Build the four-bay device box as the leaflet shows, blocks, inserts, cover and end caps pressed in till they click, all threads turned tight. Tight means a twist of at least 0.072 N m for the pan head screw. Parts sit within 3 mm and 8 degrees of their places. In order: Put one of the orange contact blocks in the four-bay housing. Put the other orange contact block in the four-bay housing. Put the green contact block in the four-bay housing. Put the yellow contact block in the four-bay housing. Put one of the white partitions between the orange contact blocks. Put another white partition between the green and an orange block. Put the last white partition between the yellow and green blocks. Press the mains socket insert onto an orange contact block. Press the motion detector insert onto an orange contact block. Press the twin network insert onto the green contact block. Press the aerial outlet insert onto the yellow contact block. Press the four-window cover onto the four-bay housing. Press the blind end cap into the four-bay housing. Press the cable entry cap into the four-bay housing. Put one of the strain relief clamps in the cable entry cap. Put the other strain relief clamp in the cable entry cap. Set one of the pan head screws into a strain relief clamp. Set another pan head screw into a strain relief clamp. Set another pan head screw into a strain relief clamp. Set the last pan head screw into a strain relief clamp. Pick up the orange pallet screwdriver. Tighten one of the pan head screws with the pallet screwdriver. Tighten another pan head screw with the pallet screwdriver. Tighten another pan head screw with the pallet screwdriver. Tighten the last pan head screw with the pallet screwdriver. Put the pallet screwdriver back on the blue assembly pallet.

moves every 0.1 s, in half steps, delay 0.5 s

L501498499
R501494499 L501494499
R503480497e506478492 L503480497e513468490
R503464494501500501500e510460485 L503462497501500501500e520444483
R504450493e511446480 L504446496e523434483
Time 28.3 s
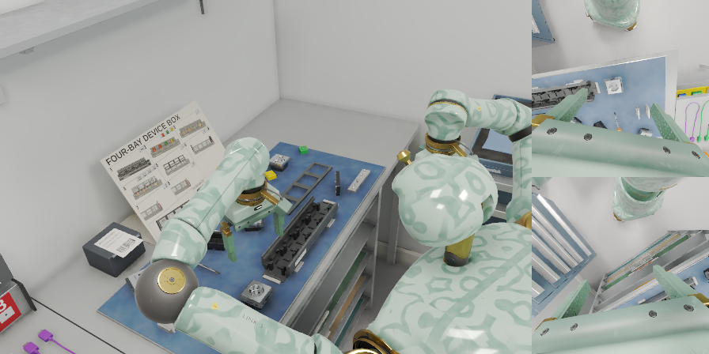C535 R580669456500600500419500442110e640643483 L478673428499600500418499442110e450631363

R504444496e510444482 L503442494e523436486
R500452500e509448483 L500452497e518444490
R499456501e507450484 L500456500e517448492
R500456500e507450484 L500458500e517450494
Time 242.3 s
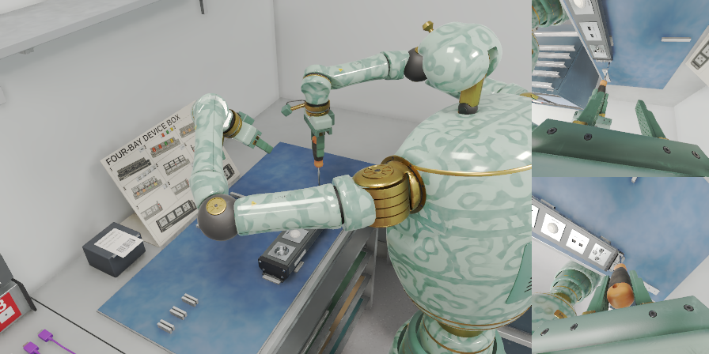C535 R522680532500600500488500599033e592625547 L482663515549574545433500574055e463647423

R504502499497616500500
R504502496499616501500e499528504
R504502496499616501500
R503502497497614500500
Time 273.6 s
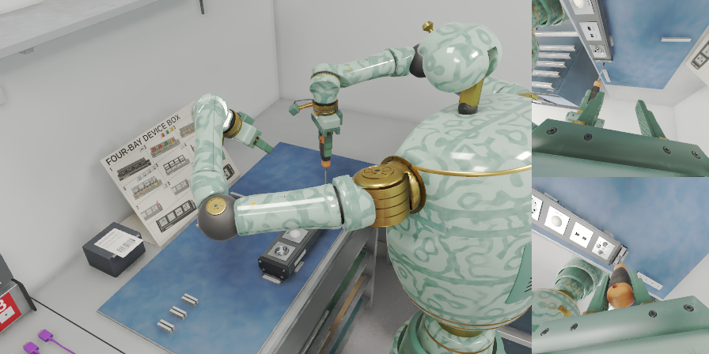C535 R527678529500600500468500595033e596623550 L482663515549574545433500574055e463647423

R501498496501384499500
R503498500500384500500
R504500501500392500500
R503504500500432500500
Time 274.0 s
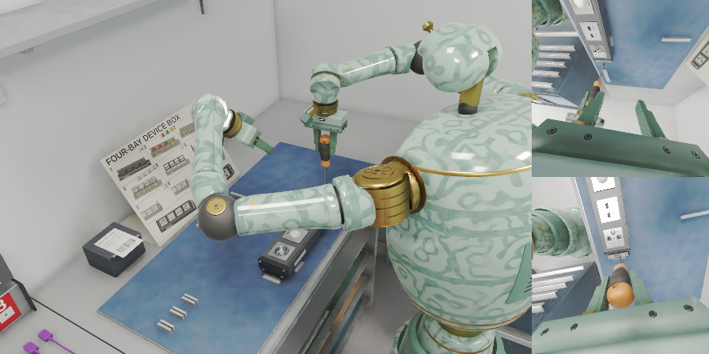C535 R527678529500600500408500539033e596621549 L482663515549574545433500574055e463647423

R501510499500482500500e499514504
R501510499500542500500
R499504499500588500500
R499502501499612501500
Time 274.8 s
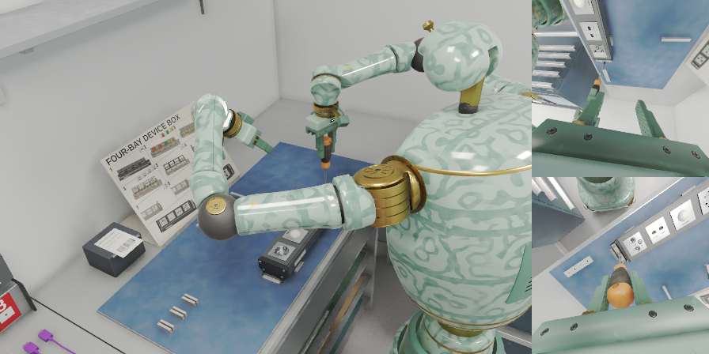C535 R527680528500600500418500443033e596619549 L482663515549574545433500574055e463646423

R500500500500616500500
R503500503499616501500
R501500499500616500500e499518504
R501500499500616500500
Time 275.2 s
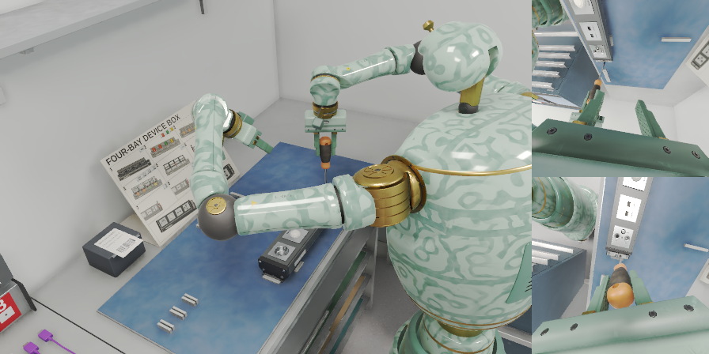C535 R527680529500600500402500521033e596621549 L482663515549574545433500574055e463646423

R503500497500614500500
R506500500499614501500
R504500501497616500500
R504500499497616500500e494524503
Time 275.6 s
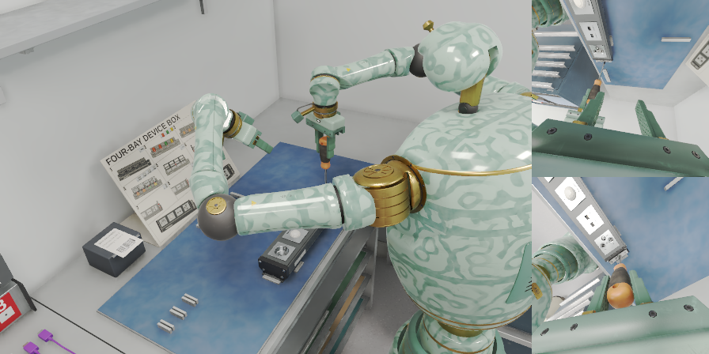C535 R527680529500600500450500587033e596623550 L482663515549574545433500574055e463646423

R503500497499616499500
R501500496499614499500
R503502497497616500500
R503502497497614500500
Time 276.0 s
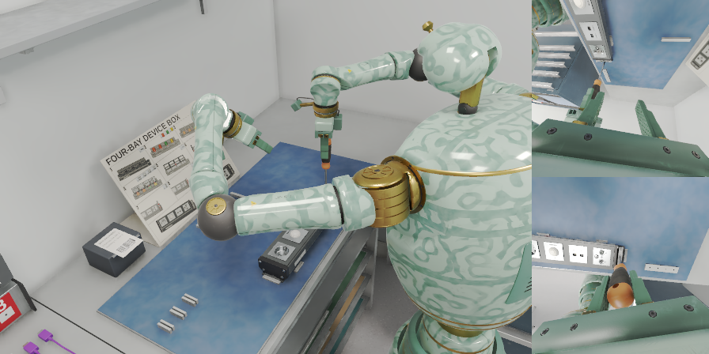C535 R527680529499600501531500595033e596627551 L482663515549574545433500574055e463647423

R503502497497616500500
R503502494497614500500
R501502496497614500500e497530500
R501502496497614500500
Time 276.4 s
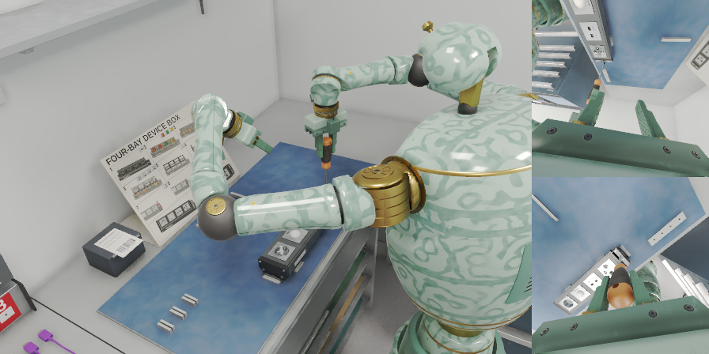C535 R527680529500600501592500540033e596631551 L482663515549574545433500574055e463647423

R500502494497608500500
R501502493499568501500
R500500497497526500500
hold
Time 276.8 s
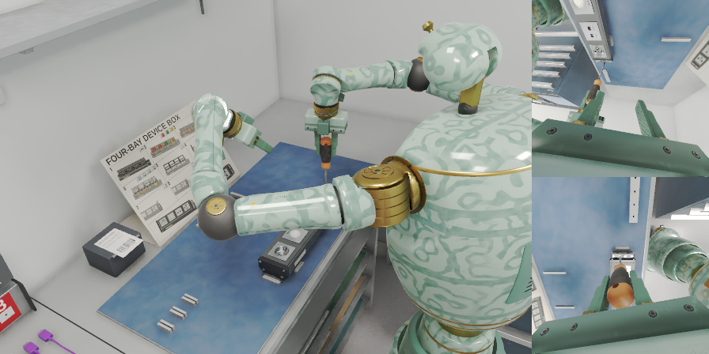C535 R528680529500600501591501459033e595635552 L482663515549574545433500574055e463647423

hold
R501494496
R503488494499490501500
R501488499497452500500
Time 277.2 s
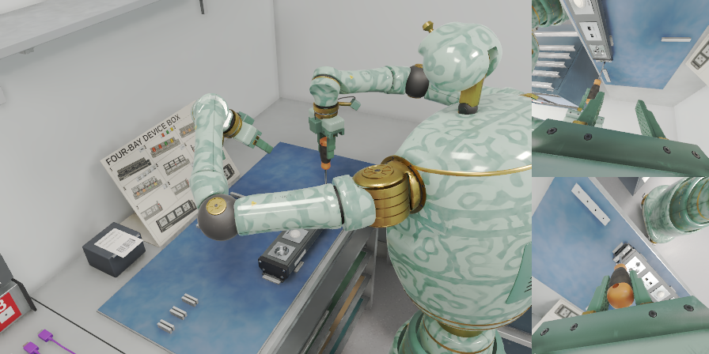C535 R528680529500600502543501410033e594639551 L482663515549574545433500574055e463647423

R501494499500412500500
R501498501500390500500
R500498503500386500500e504482501
R500498503500386500500
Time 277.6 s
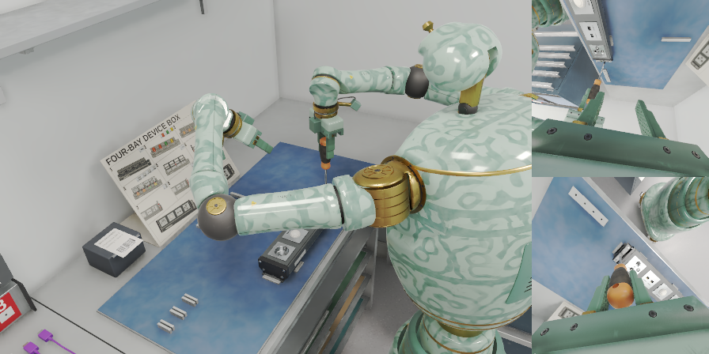C535 R527680529500600501541501409033e594639551 L482664515549574545433500574055e463647423

R499498501500384500500
R499498501500386500500
R500498500500384500500
R500498500500384500500
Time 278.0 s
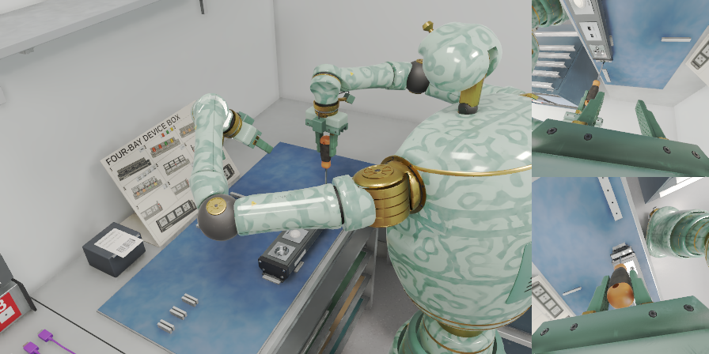C535 R528678528500600500582500442033e595635551 L482663515549574545433500574055e463647423

R500498500500384500500
R501498499501384501500
R499498499500384500500e500490497
R499496499500386500500
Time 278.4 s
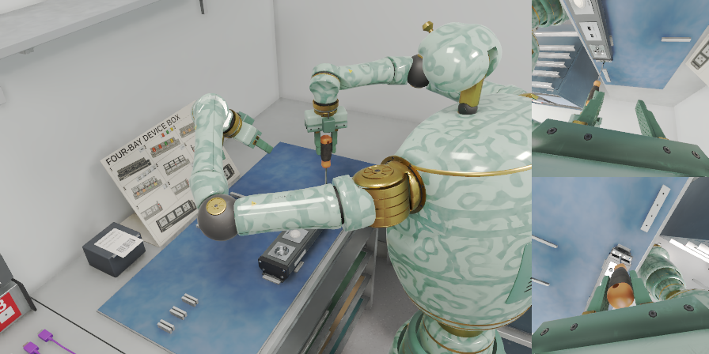C535 R527678529500600500599500511033e596631551 L482663515549574545433500574055e463647423

R501498499500386500500
R501498499500384500500
R501498499500386500500
R500498497500386500500
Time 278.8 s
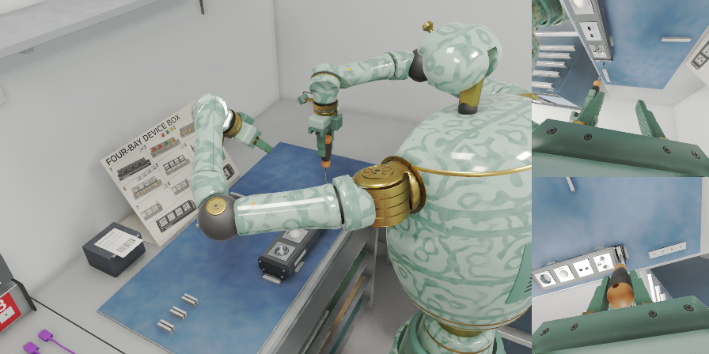C535 R527679529500600500549500587033e596626550 L482663515549574545433500574055e463647423

R501498499500386500500
R500498500500384500500
R501498499500384500500
R500498497501386499500
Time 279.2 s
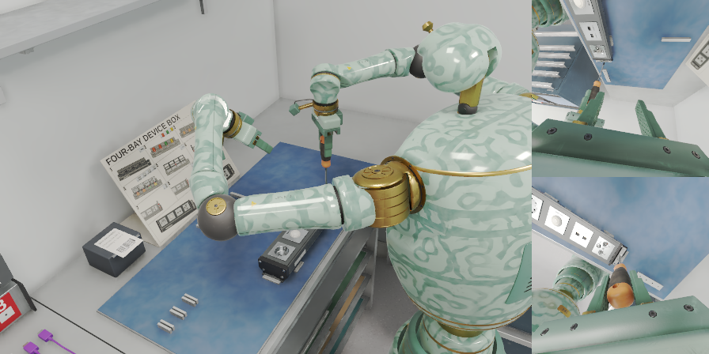C535 R527678529500600500468500595033e596623550 L482663515549574545433500574055e463647423

R500498497501384499500e500496497
R501498499500384500500
R504500499500392500500
R503506500500432500500
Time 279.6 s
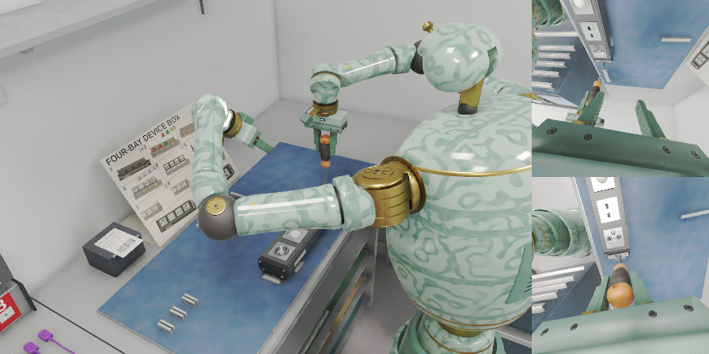C535 R527678529500600500408500539033e596620549 L482663515549574545433500574055e463647423

R503512500500480500500
R500508500500542500500
R499504499500588500500
R496502499500612500500
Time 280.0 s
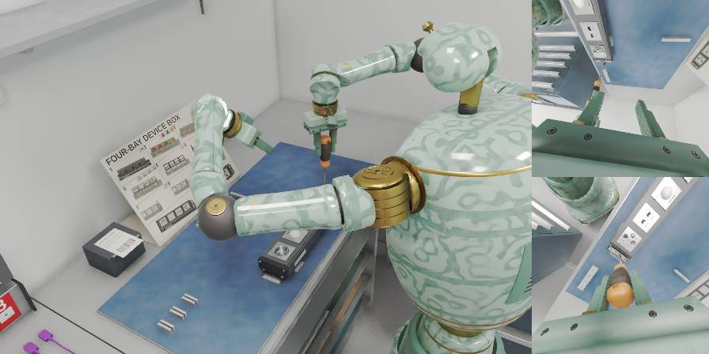C535 R527678528500600500409500458033e596619548 L482664515549574545433500574055e463647423

R499500496501616501500
R501500499500618503500
R501500501500616503500
R500500503499616501500e501520507
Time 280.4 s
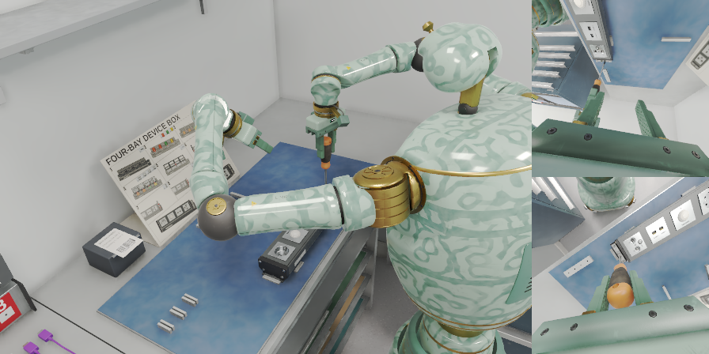C535 R527680528500600500418500443033e596619548 L482663515549574545433500574055e463647423

R501500501499616501500
R503500503499616501500
R504500501499614501500
R501500499500614500500
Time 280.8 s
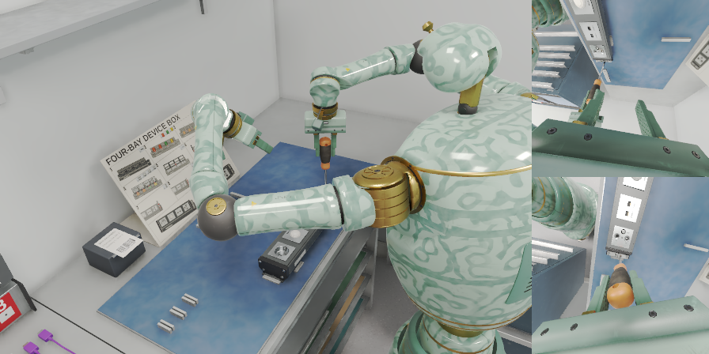C535 R527680528500600501402500521033e596621549 L482663515549574545433500574055e463647423

R503500500499614499500
R501500499499616499500
R504500496500616500500e497522503
R504500496500616500500
